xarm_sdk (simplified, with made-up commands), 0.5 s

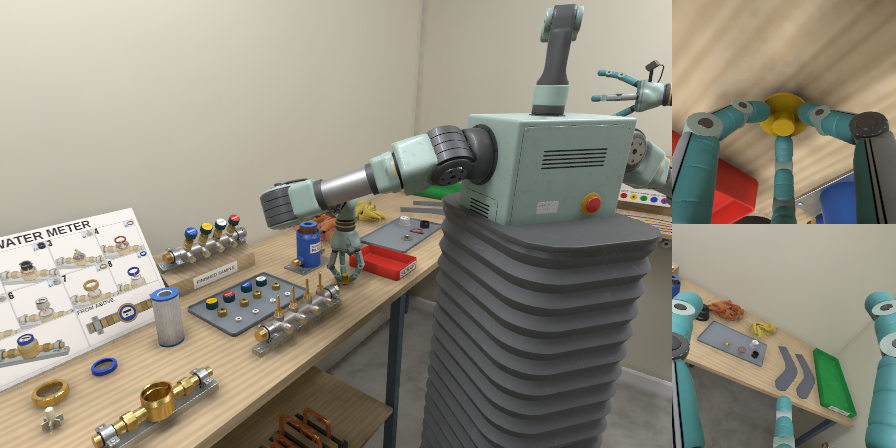R 304 -420 543, 76 65 -7, 65 -76 -1, 142, tips 0 -82 147, 71 41 147, -71 41 147. L 359 338 31, 0 0 -100, -41 91 0, 30, tips 0 23 146, 20 -11 146, -20 -12 146. Base. Camera -705 642 575, 92 -24 -33, -25 -97 0
right.set_servo_cartesian([304.1, -420.1, 543.2, -171.9, -85.9, 32.2])
right.set_gripper_position(850)
right.move_thumb(0.0, -81.8, 146.7)
right.move_index(70.7, 40.8, 146.7)
right.move_middle(-70.7, 40.8, 146.7)
left.set_servo_cartesian([358.7, 337.6, 31.1, 179.9, -0.1, -155.8])
left.set_gripper_position(179)
left.move_thumb(0.0, 22.8, 145.9)
left.move_index(20.2, -11.3, 146.5)
left.move_middle(-19.8, -11.5, 146.0)
base.move(0.0, 0.0, 0.0)

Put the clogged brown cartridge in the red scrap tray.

right.set_servo_cartesian([304.2, -420.0, 543.2, -172.5, -85.9, 32.9])
left.set_servo_cartesian([359.1, 338.0, 73.3, 179.7, 0.3, -155.3])
left.set_gripper_position(433)
left.move_thumb(0.0, 44.2, 146.8)
left.move_index(38.6, -22.2, 146.5)
left.move_middle(-38.2, -22.5, 146.6)
base.move(0.2, 0.1, 0.0)
